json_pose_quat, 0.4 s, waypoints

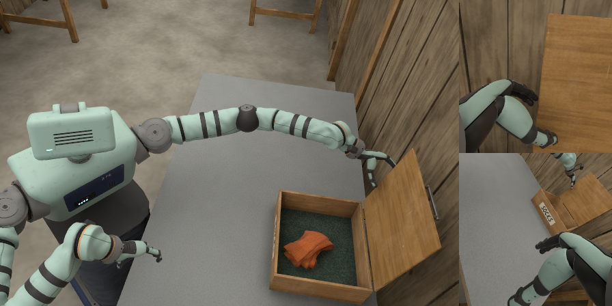R 416 -24 141, 0 0 -100, 42 91 0, 81, tips 13 -11 103, 18 89 104, 3 89 105. L 715 659 224, 78 -24 -58, -40 -90 -17, 60, tips 13 -3 104, 18 -75 106, 3 -74 105. Base. Camera 864 -165 1049, -47 48 -74, 67 74 5
{"right": {"position": [0.416, -0.024, 0.141], "rotation": [0.001, 0.217, 0.976, -0.001], "gripper": 0.081, "thumb": [0.013, -0.011, 0.103], "index": [0.018, 0.089, 0.104], "middle": [0.003, 0.089, 0.105]}, "left": {"position": [0.715, 0.659, 0.224], "rotation": [0.021, 0.861, -0.223, 0.457], "gripper": 0.060, "thumb": [0.013, -0.003, 0.104], "index": [0.018, -0.075, 0.106], "middle": [0.003, -0.074, 0.105]}, "base": [0.000, 0.000, 0.000]}

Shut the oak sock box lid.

{"right": {"position": [0.415, -0.024, 0.141], "rotation": [0.000, 0.217, 0.976, 0.000], "thumb": [0.013, -0.010, 0.103], "index": [0.018, 0.090, 0.104], "middle": [0.004, 0.090, 0.105]}, "left": {"position": [0.736, 0.640, 0.223], "rotation": [0.012, 0.857, -0.225, 0.464], "gripper": 0.041, "thumb": [0.012, -0.013, 0.104], "index": [0.018, -0.065, 0.105], "middle": [0.004, -0.066, 0.105]}}
